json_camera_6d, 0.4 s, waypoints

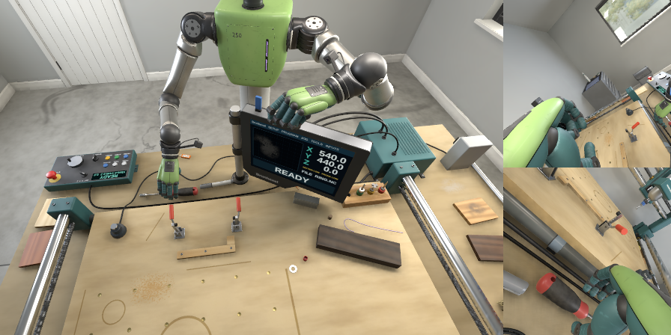R -298 86 1009, -13 66 74, 6 75 -66, 50, tips 15 15 124, 21 79 126, 4 80 125, -12 80 122, -28 82 109. L 68 -96 616, -45 66 60, 84 8 54, 12, tips 17 -27 106, 17 -67 108, 6 -43 74, -10 -40 66, -21 -39 59. Camera 884, -1 -61 -79
{"right": {"position": [-0.298, 0.086, 1.009], "rotation": [0.990, 0.041, 0.136, 0.059, 0.753, -0.655], "gripper": 0.050, "thumb": [0.015, 0.015, 0.124], "index": [0.021, 0.079, 0.126], "middle": [0.004, 0.080, 0.125], "ring": [-0.012, 0.080, 0.122], "little": [-0.028, 0.082, 0.109]}, "left": {"position": [0.068, -0.096, 0.616], "rotation": [-0.310, -0.742, 0.594, 0.837, 0.084, 0.541], "gripper": 0.012, "thumb": [0.017, -0.027, 0.106], "index": [0.017, -0.067, 0.108], "middle": [0.006, -0.043, 0.074], "ring": [-0.010, -0.040, 0.066], "little": [-0.021, -0.039, 0.059]}}

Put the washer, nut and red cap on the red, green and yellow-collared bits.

{"right": {"position": [-0.298, 0.096, 1.023], "rotation": [0.990, 0.042, 0.135, 0.058, 0.753, -0.656], "gripper": 0.050, "thumb": [0.015, 0.014, 0.124], "index": [0.021, 0.079, 0.126], "middle": [0.004, 0.079, 0.125], "ring": [-0.012, 0.080, 0.122], "little": [-0.028, 0.082, 0.109]}, "left": {"position": [0.068, -0.096, 0.616], "rotation": [-0.310, -0.742, 0.595, 0.837, 0.084, 0.541], "gripper": 0.012, "thumb": [0.017, -0.027, 0.107], "index": [0.017, -0.067, 0.108], "middle": [0.006, -0.043, 0.074], "ring": [-0.010, -0.040, 0.066], "little": [-0.021, -0.039, 0.059]}}
